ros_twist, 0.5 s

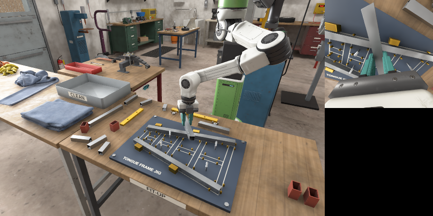R 680 -74 110, 1 0 -100, -57 82 0, 25. Base. Camera 1439 200 658, -76 -42 -50, -48 88 -1

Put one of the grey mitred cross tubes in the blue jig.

twist: {linear: {x: 0.112, y: 0.117, z: -0.002}, angular: {x: 0.00, y: 0.00, z: -0.69}}
gripper: {position: 0.000}
cmd_vel: {linear: {x: 0.000, y: 0.000}, angular: {z: 0.000}}
